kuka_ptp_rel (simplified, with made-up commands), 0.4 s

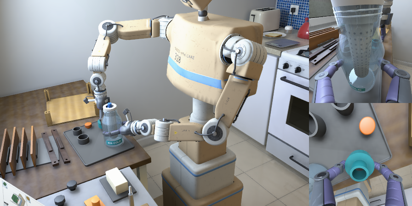R joints 94 28 -125 88 -56 4 -93, 415 -273 44, 0 1 -100, -46 -89 -1, 61, tips 0 -41 146, 0 37 146. L joints 25 6 -50 80 -24 -13 111, 424 -114 88, 40 -85 -34, -91 -42 0, 82, tips 0 51 146, 0 -48 146. Torso joints 528. Base. Camera 759 990 773, -40 -80 -45, -88 47 -4

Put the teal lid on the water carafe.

R: PTP_REL {A1 10.70, A2 -0.99, A3 0.94, A4 2.42, A5 -4.82, A6 12.29, A7 -16.92}
R: GRIP(46.5)
L: GRIP(67.5)
